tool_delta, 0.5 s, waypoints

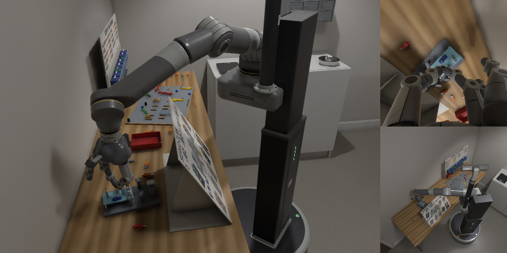R -259 649 792, -7 100 5, -84 -9 54, 0, tips 0 -13 176, 30 94 176, 0 9 178, -30 95 176. Base. Camera 1611, -2 50 87, 100 4 0

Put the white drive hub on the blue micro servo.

R505497520500501500501t500509496i500500500m500485493r500500500
